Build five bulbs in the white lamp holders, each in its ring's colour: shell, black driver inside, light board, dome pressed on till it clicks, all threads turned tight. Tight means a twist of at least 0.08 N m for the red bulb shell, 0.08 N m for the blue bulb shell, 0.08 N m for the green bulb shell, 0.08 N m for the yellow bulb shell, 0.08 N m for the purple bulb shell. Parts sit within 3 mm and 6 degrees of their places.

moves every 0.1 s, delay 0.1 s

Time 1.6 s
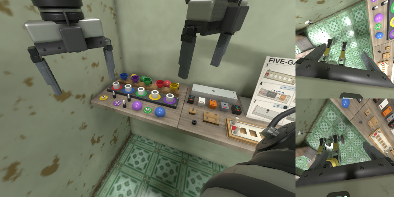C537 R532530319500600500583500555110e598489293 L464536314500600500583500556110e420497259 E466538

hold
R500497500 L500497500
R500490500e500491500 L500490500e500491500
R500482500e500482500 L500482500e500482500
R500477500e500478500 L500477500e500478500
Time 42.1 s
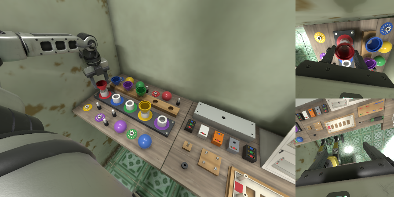C545 R595527237500600500583500445110e596486166 L440600375500600500583500556055e402527317 E533546

L500503500500560500500
L500503500500551500510
L500503500500511500508
L500502500500467500500
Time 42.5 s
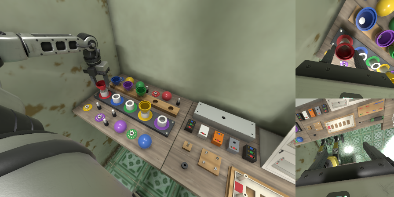C545 R595527237500600500583500445110e596486166 L440600375500600500597500475060e402528317 E533546

L500500500500446500500
L500500500500442500500e500498499
L500500500500442500500
L500500500500442500500
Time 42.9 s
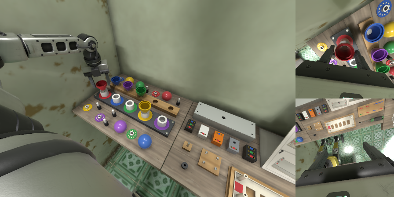C545 R595527237500600500583500445110e596486166 L440601375500600500592500539063e402528317 E533546

L500500500500442500500
L500500500500442500500
L500500500500442500500
Re499500500 L500500500500442500500e500497500
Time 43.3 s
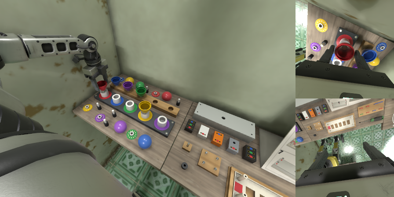C545 R595527237500600500583500445110e596487166 L440601375500600500529500596063e402529317 E533546

L500500500500442500500
L500499500500442500500
L500500499500442501500
L500500500500442501500
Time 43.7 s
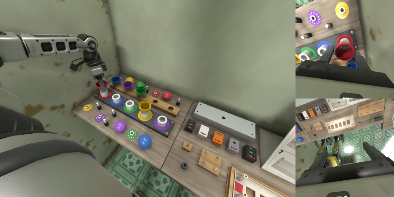C545 R595527237500600500583500445110e596486166 L440601375501600500445501584063e402528317 E533546

L500500500500442500500
L500500500500450500488
L500500500500491500500
Re500501500 L500501500500534500500e501497501
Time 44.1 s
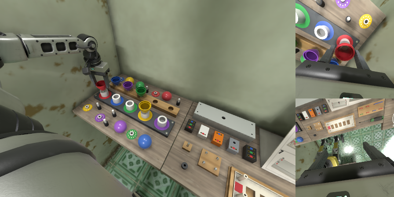C545 R595527237500600500583500445110e596486166 L440601375500600500401500516055e402528317 E533546

L500501500500554500500
L500501500500558500500
L500501500500558500500
L500501500500558500500
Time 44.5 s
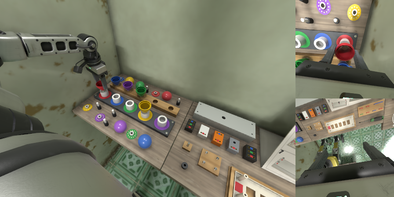C545 R595527237500600500583500445110e596486166 L440601375500600500432500573055e402528317 E533546

L500501500500558500500
L500501500500558500500
L500501500500558500500
L500501500500558499500e501498500
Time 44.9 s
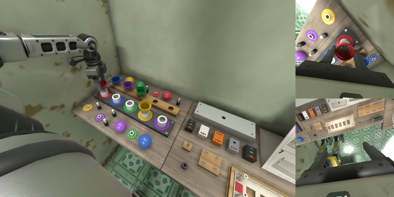C545 R595527237500600500583500445110e596486166 L440601375500600500513500599055e402528317 E533546

L501501500500558500500
L501501500500558500500
L500501500500558500500
L500501500499558500500
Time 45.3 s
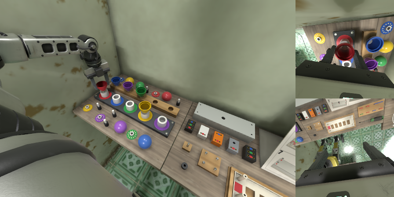C545 R595528237500600500583500445110e596486166 L440602375500600500584500554055e402528317 E533546

L500501500499558500500
L500501500500550500510
L500500500500510500508
L500500500500467500500
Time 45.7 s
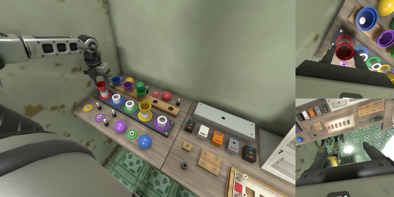C545 R595528237500600500583500445110e596486166 L440602375500600500597500475065e402529317 E533546

Re499500500 L500500500500446500500e501497501
L500500500500442500500
L501499501500442500500
L500500500500442500500
